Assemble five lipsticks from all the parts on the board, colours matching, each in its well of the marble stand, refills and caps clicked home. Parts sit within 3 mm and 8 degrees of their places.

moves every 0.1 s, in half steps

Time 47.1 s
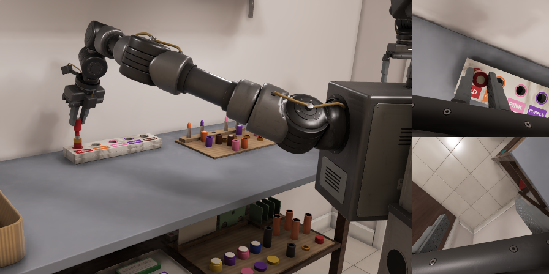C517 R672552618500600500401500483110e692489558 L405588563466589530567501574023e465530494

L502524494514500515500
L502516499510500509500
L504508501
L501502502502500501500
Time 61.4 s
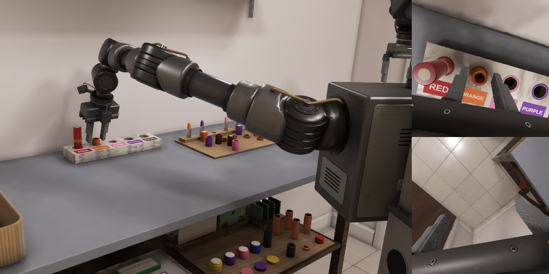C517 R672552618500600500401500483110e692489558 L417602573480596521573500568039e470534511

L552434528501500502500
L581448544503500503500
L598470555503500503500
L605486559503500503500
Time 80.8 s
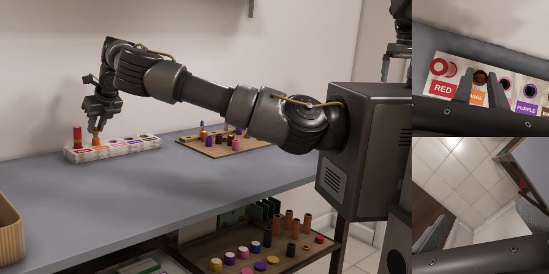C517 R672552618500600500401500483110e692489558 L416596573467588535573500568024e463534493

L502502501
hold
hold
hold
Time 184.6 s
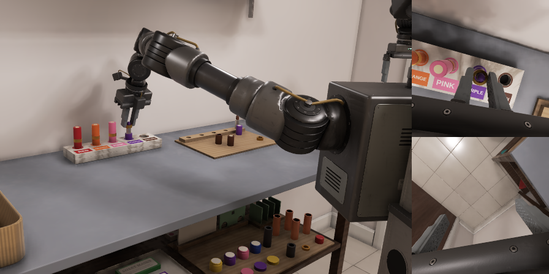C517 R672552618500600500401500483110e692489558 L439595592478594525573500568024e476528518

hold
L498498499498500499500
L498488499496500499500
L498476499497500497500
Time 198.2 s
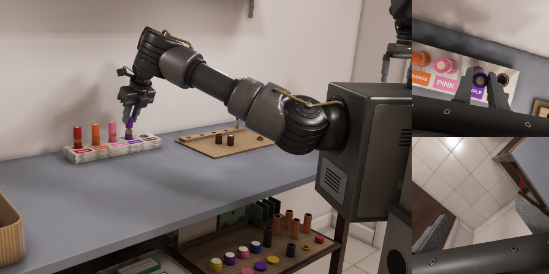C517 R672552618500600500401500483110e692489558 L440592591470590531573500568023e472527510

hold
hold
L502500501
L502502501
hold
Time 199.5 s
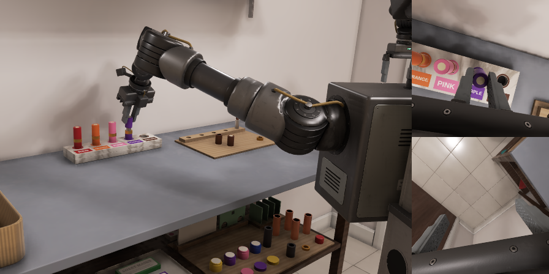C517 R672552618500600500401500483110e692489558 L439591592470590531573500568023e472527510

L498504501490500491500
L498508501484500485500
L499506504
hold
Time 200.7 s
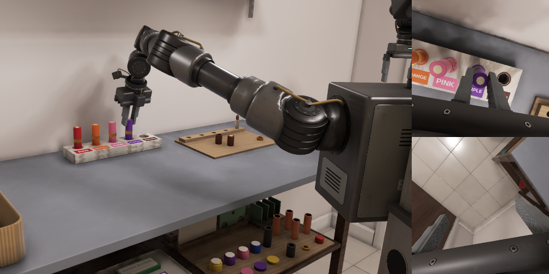C517 R672552618500600500401500483110e692489558 L439594592479595522573500568023e479528522

L498534499
L498538499
L496540501
hold
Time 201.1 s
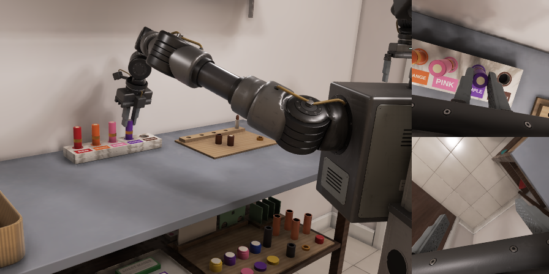C517 R673552617500600500401500483110e692489558 L439595592479595523573500568023e478528521

hold
hold
hold
L496512501
L498490501
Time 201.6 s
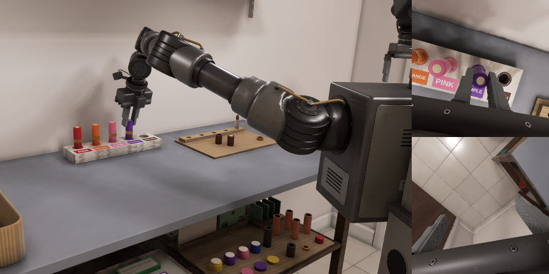C517 R673552617500600500401500483110e692489558 L439595592479595523573500568023e478528521

L498486501
hold
hold
hold
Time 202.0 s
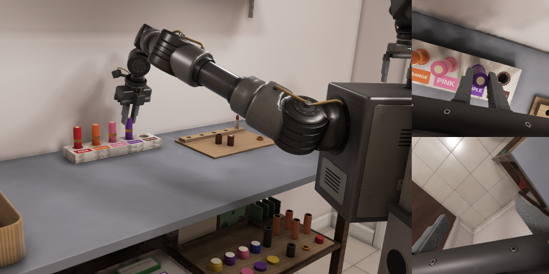C517 R672552618500600500401500483110e691489558 L439593592480596522573500568023e479527522

L500500500
L500502500
L500506500
L500512500500500500515
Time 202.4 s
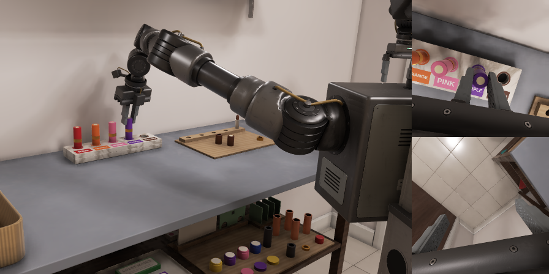C517 R672552618500600500401500483110e692489558 L439593592480596522573500568023e479527522

L500512500
hold
hold
hold
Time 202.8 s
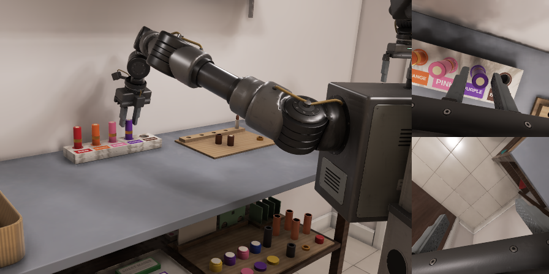C517 R672552618500600500401500483110e692489558 L439595592480596522573500568038e479528522

hold
hold
L500494500
L500486500
L502462499
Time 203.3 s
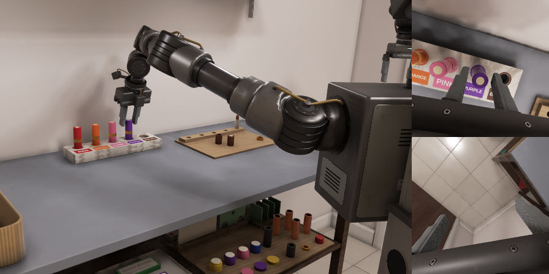C517 R672552618500600500401500483110e692489558 L439594592480596522573500568038e479528522

L508440500
L525418506499502502500
L547414510499504502500
L575440515500506500500
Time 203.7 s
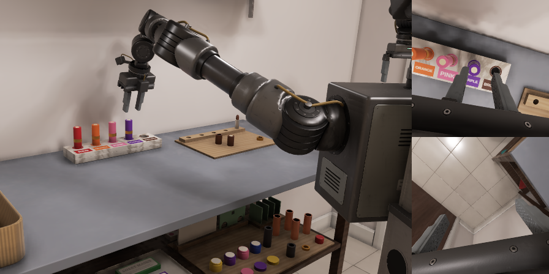C517 R672552618500600500401500483110e692489558 L442582593480596522574500568038e483520524

L597478519500506500500e507468485
L608512523500506500500e502478488
L608530523498506499500e504492499
L608536523499506498500e506500508
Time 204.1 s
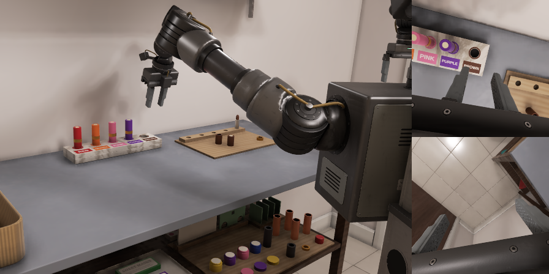C517 R672552618500600500401500483110e692489558 L463579597480595523577501564038e484516522

L610538523501506498500e514494515
L610534523500506500500e521492519
L609534521500506500500e525498527
L608536523501506498500
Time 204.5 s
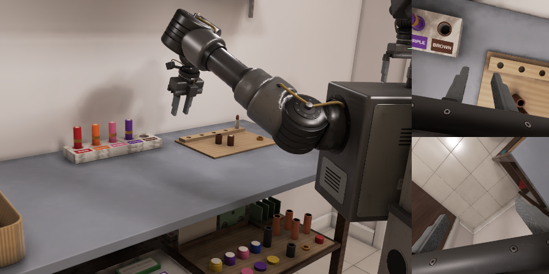C517 R672552618500600500401500483110e692489558 L484586602481595523579501561038e488515526

L606536522501506498500
L608538523501506498500
L606536522500506500500
L597534519
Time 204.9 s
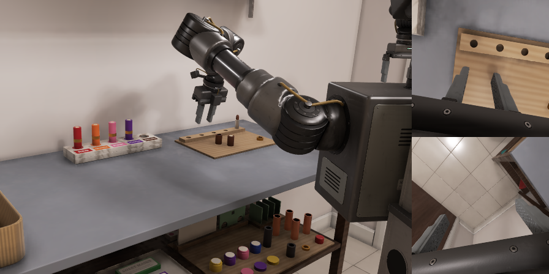C517 R672552618500600500401500483110e692489558 L505594606483595524581500558038e495517534

L579530516500504500500
L550528509
L524526505
L506516502
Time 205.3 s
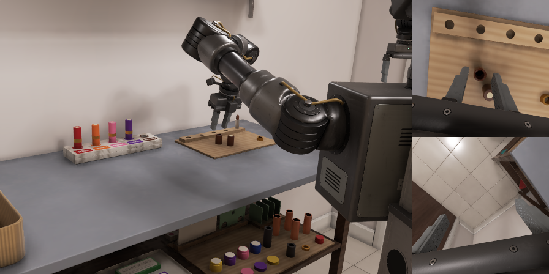C517 R672552618500600500401500483110e692489558 L516599609483595524582500557038e500520540

hold
hold
hold
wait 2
L499500498
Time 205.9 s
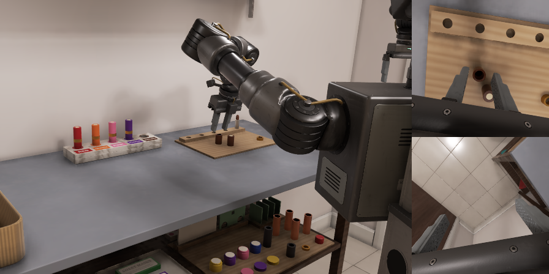C517 R672552618500600500401500483110e692489558 L516600609483595524582500557038e500520540

L499500498
hold
hold
L500508500e504498501
L499518502
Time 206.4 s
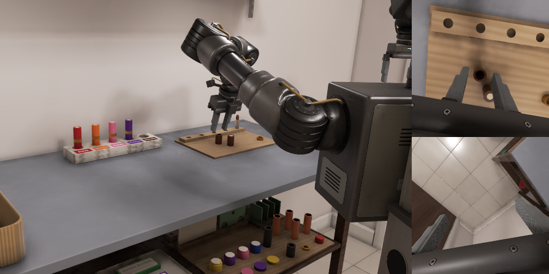C517 R672552618500600500401500483110e692489558 L516601608483595524582500557038e500520540

L500528500
L500532500
L500528500
L499518502
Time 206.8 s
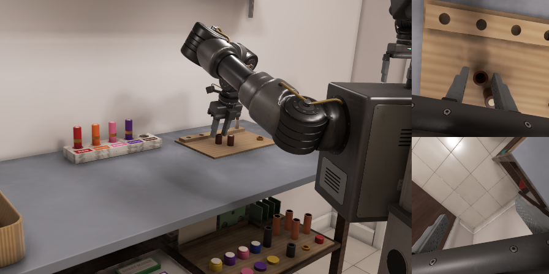C517 R672552618500600500401500483110e692489558 L516606609483596524582500557038e499523541

L500508500
hold
hold
L500500500500500500462
hold
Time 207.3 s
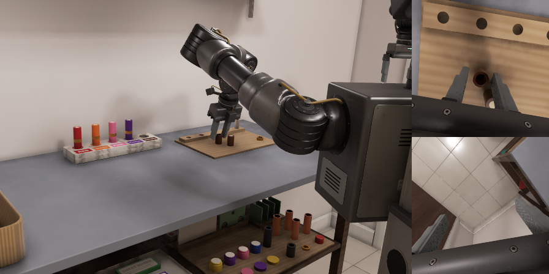C517 R672552618500600500401500483110e692489558 L516607609483595524582500557038e499524541

hold
hold
hold
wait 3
L500484500
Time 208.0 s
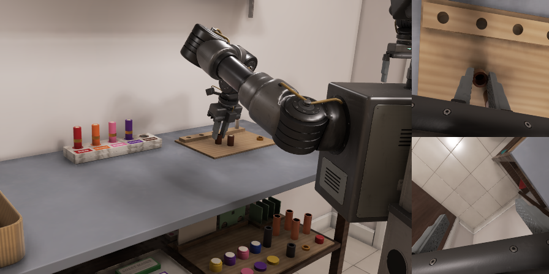C517 R672552618500600500401500483110e692489558 L516607609483595524582500557023e499524541

L492470500
L459460496
L423464491500498500500
L395474487
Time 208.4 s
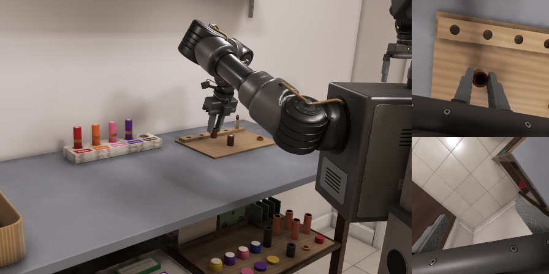C517 R672552618500600500401500483110e692489558 L511602608483595524582500557023e496521537

L385486486500496500500
L381490487500496500500e459500462
L383490487
L385490488500498500500
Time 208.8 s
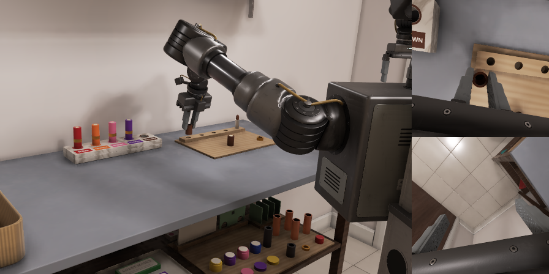C517 R672552618500600500401500483110e692489558 L486599605483596524581500559023e488521530

L383492487500496500500
L380490488
L384490490
L395492489501498502500
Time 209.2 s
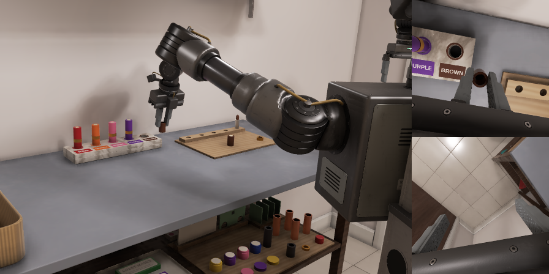C517 R672552618500600500401500483110e692489558 L463597603483596523580499560023e484524526

L413498490
L442508493499498502500
L470516497
L490514499
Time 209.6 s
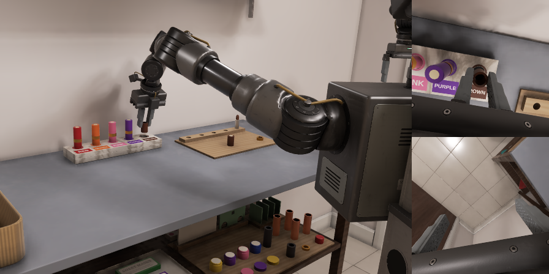C517 R672552618500600500401500483110e692489558 L450598601482596523579500561023e483526527

hold
hold
hold
hold
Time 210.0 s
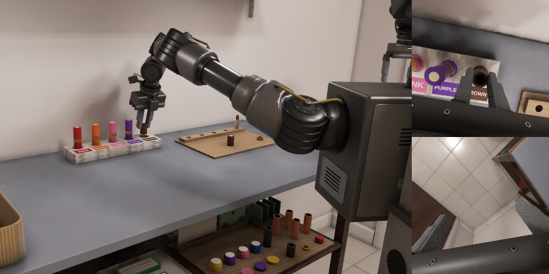C517 R672552618500600500401500483110e692489558 L450599601482596523579500561023e483527527

L502506501
L504512501
L502516501
L500516500
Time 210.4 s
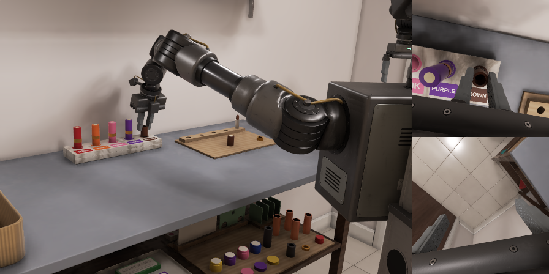C517 R672552618500600500401500483110e692489558 L451601601482596523579500561023e483528527

L500516500e494518500
L502518501e492522500
L500516500e494520500
L500512500e494514498
